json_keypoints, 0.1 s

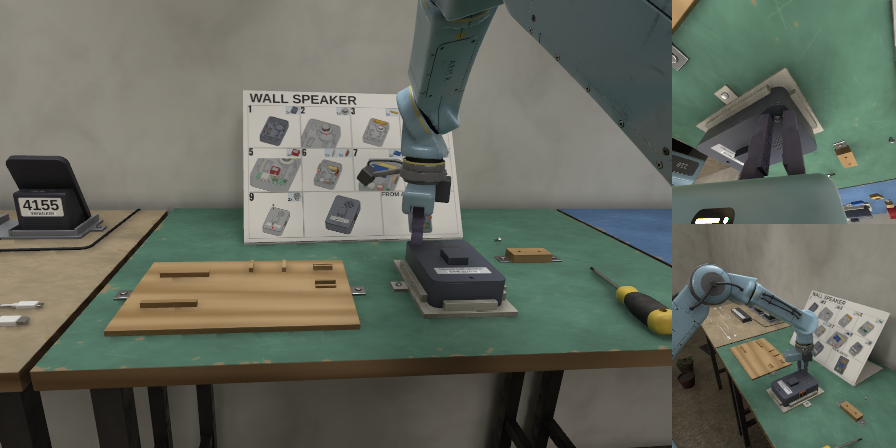R 647 -95 861, 0 -1 -100, 82 -57 0, 13. Base. Camera 79 264 1091, 89 -34 -31, -35 -94 3
{"arm": {"points": [646.7, -94.1, 980.8, 633.2, -85.5, 860.7, 660.4, -104.3, 860.9]}, "base": [0.0, 0.0, 0.000]}

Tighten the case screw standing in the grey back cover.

{"arm": {"points": [649.1, -91.5, 980.9, 631.6, -90.5, 861.0, 664.5, -93.9, 860.7]}, "base": [-0.2, 0.1, 0.000]}
